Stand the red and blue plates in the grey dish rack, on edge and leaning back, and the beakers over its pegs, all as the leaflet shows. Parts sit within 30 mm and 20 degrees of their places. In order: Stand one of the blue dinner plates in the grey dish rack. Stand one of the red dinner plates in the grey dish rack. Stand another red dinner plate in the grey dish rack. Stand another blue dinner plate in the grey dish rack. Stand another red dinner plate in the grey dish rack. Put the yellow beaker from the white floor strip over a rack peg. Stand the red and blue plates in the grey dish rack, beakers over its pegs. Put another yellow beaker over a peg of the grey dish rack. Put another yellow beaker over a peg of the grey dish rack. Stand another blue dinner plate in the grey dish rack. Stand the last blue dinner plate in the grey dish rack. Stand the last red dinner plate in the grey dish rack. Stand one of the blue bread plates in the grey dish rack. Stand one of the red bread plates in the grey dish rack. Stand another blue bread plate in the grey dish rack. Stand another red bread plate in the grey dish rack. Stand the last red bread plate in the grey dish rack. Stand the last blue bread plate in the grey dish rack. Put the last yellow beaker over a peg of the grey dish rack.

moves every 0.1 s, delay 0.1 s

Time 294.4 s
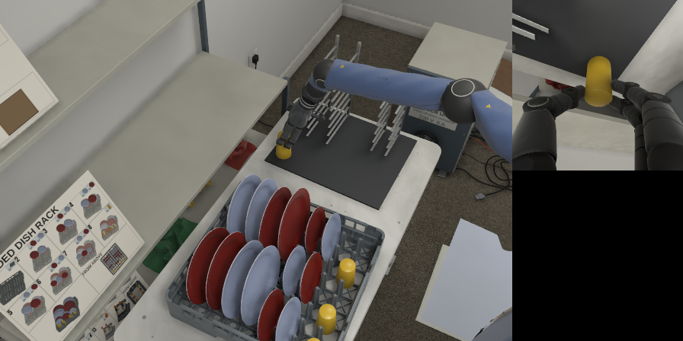C549 R520846595463593507481500402038t500469676i515531678m485529678e632736516

Rt500516495i500486497m500488497
hold
R501498499
R502498499
hold
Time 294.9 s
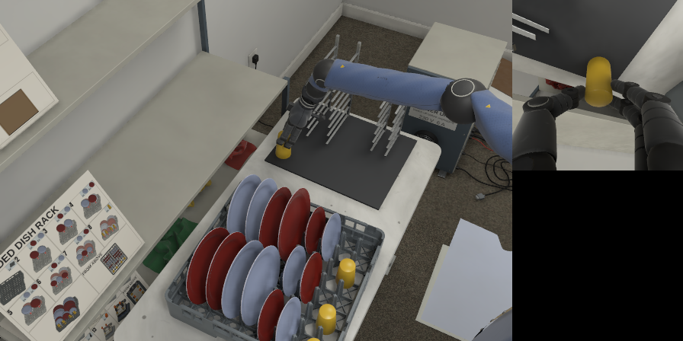C549 R520846595463593507481500402038t500470676i515531678m485529678e632736516

R501498498
hold
hold
R501488498
R503478495
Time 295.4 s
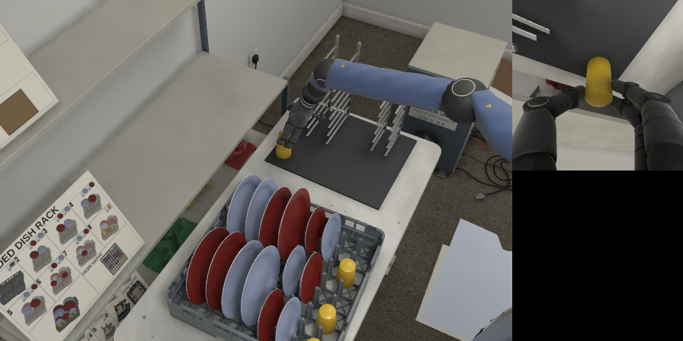C549 R521846595463593507481500402038t500470676i515531678m485529678e632736516

R510472483500498500500
R519473469500497499500
R526473459500496500500e554484521
R528475453499495500500
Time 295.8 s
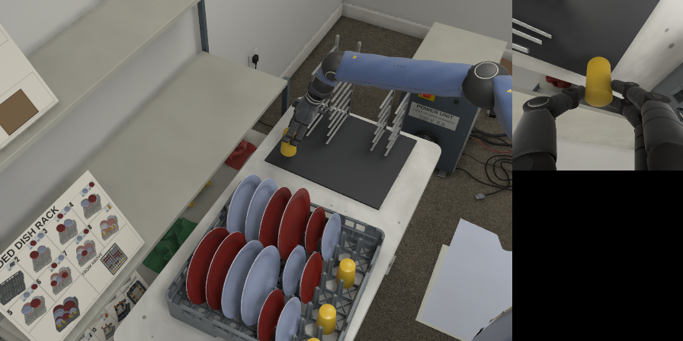C549 R526835587463593507484501401038t500470676i515531678m485529678e645728522

R531478450499494500500
R532480445499493500500
R534478443498493500500e551487508
R536479442498492499500e546486505
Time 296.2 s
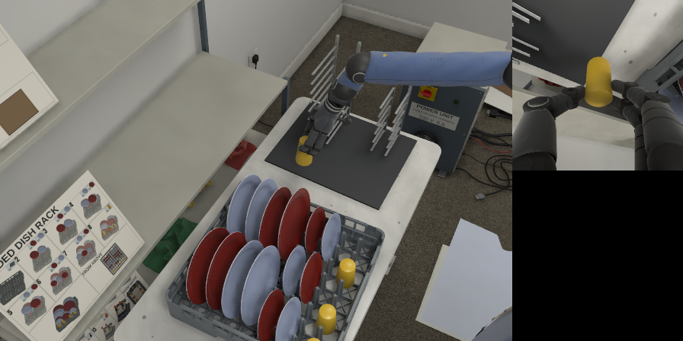C549 R539826566462592505492502400038t500470676i515531678m485529678e671721529

R536480442498492499500e544487503
R536480442498492499500e541488501
R536482441498492499500e539491500
R535484441498492499500e536493499
